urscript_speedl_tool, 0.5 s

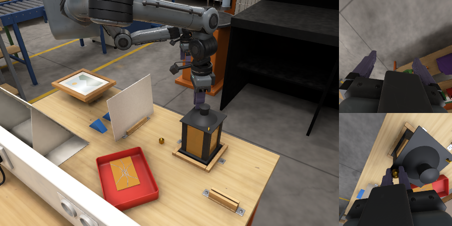R 100 512 755, 0 100 0, 13 0 -99, 19. L 93 681 1464, 0 100 0, 25 0 -97, 94. Base. Camera 684, 0 59 81, 100 1 0

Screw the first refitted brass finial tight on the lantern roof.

speedl(in_tool([0.001, -0.001, 0.000, 0.00, -0.01, 0.87]), a=5) # right
rq_move(163) # right
speedl(in_tool([0.000, 0.000, 0.000, 0.00, 0.00, 0.00]), a=5) # left
rq_move(0) # left
set_base([0.000, 0.000, 0.000])
